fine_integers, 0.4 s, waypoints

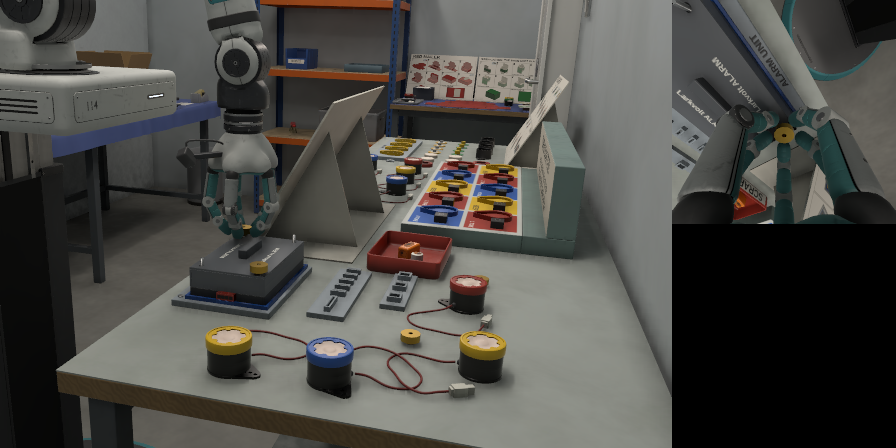R 370 32 873, 0 0 -100, -3 100 0, 30, tips 0 -24 147, 22 -7 147, 13 18 147, -14 18 146, -22 -7 146. Base. Camera 758 -904 1168, -24 93 -28, 97 26 4
36985,3171,87303,-442,31412,-58,3011,0,-2354,14657,2202,-708,14670,1327,1845,14672,-1365,1838,14636,-2177,-749,14631,0,0,0

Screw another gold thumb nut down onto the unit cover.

36927,3149,87292,-13508,28375,-79,2253,0,-1854,14657,1702,-508,14670,1027,1445,14672,-1065,1538,14636,-1777,-549,14631,1,2,0
